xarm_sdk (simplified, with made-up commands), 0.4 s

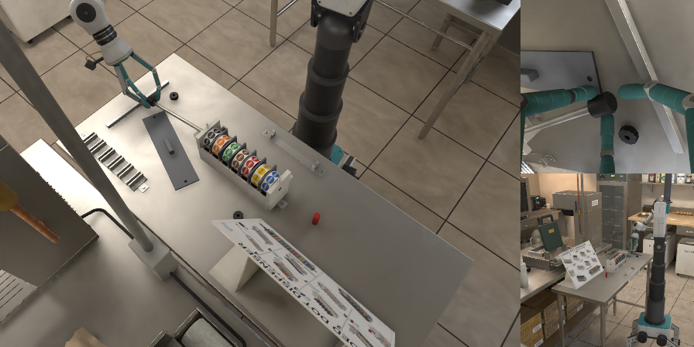R 319 -437 35, 9 52 -85, -93 -27 -27, 28, tips 0 -20 199, 17 10 199, -18 10 200. Base. Camera 842 220 998, -43 -23 -88, -49 87 1
arm.set_servo_cartesian([318.7, -436.8, 35.3, -162.7, 27.0, -65.8])
arm.set_gripper_position(134)
arm.move_thumb(0.0, -19.9, 199.5)
arm.move_index(17.5, 10.1, 199.1)
arm.move_middle(-17.7, 10.5, 199.5)
base.move(0.0, 0.0, 0.0)

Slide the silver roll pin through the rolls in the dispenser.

arm.set_servo_cartesian([318.0, -436.4, 34.9, -162.6, 27.0, -65.7])
arm.set_gripper_position(25)
arm.move_thumb(0.0, -8.3, 196.2)
arm.move_index(4.5, 2.7, 194.6)
arm.move_middle(-4.3, 2.2, 194.4)
base.move(0.1, 0.1, 0.0)
